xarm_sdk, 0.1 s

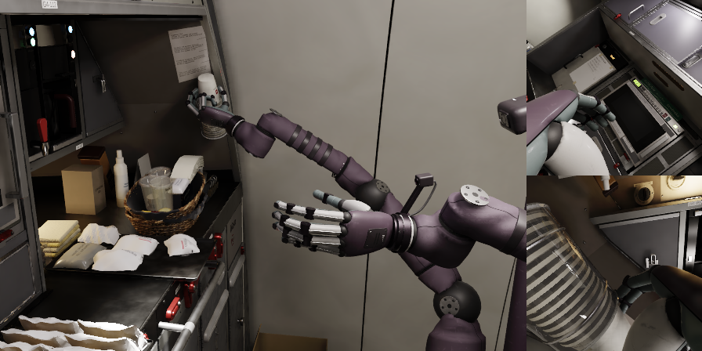R 784 -496 380, 33 -66 68, 94 32 -15, 56, tips 15 5 140, 24 77 141, 6 76 140, -9 33 64, -22 32 58. L 428 248 305, 91 -39 14, -38 -92 -10, 114, tips 15 24 137, 21 -109 141, 4 -109 141, -13 -110 136, -28 -111 118. Camera 360 1077 600, 15 -95 -29, -99 -16 0
right.set_servo_cartesian([783.8, -496.3, 379.9, -12.0, 45.9, -80.1])
right.set_gripper_position(417)
right.move_thumb(15.2, 5.2, 139.7)
right.move_index(24.1, 76.9, 140.8)
right.move_middle(6.2, 75.7, 140.1)
right.move_ring(-8.9, 33.1, 64.2)
right.move_little(-22.1, 32.4, 58.2)
left.set_servo_cartesian([428.5, 247.7, 305.1, -37.5, -80.1, -165.2])
left.set_gripper_position(850)
left.move_thumb(15.0, 24.4, 137.4)
left.move_index(21.1, -109.3, 140.6)
left.move_middle(4.0, -109.3, 140.5)
left.move_ring(-12.6, -110.0, 135.9)
left.move_little(-28.0, -111.1, 118.1)

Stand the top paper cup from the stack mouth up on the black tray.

right.set_servo_cartesian([783.3, -488.5, 395.4, -11.5, 42.3, -79.7])
right.set_gripper_position(304)
right.move_thumb(15.2, 9.9, 139.7)
right.move_index(23.9, 73.8, 140.5)
right.move_middle(6.2, 73.3, 139.5)
right.move_ring(-8.9, 33.7, 62.1)
right.move_little(-22.0, 32.9, 56.2)
left.set_servo_cartesian([428.4, 248.0, 305.1, -37.3, -80.0, -165.3])
